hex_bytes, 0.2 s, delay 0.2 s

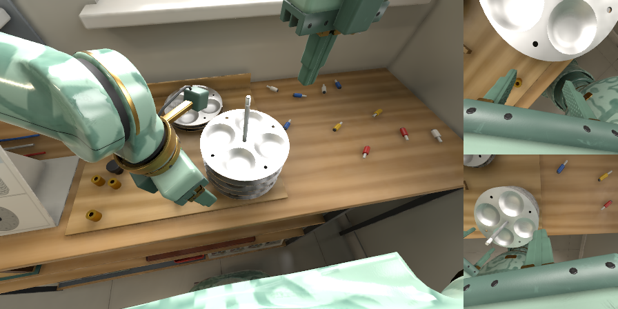R 117 175 261, -1 100 0, 94 1 34, 0. L -65 309 144, 22 97 12, 62 -4 -78, 77. Base. Camera 439, 0 84 55, 100 0 0

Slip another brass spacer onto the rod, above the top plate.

800800800800800800FF87A277582B78290C9427DB800800800
